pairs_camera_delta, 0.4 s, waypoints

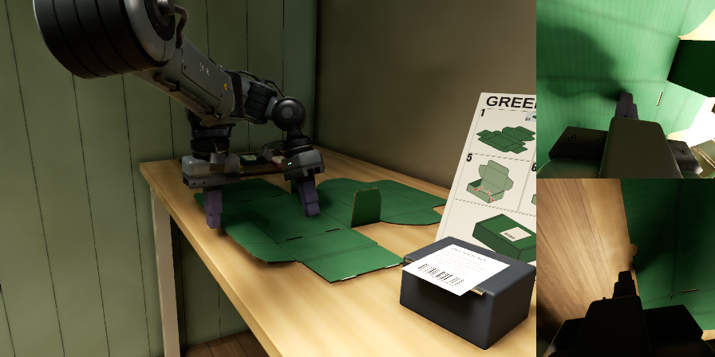R -103 78 768, 0 96 27, 90 -12 42, 0. L 93 68 875, 23 97 0, 38 -9 -92, 0. Base. Camera 322, 0 -96 -28

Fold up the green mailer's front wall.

R: position x=-2 y=+19 z=+4 rotation rx=+0.0 ry=+0.0 rz=+0.1 | L: position x=-4 y=+6 z=+0 rotation rx=+0.1 ry=-0.1 rz=+0.3 | base forward=+0 left=+0 turn_left=+0.0
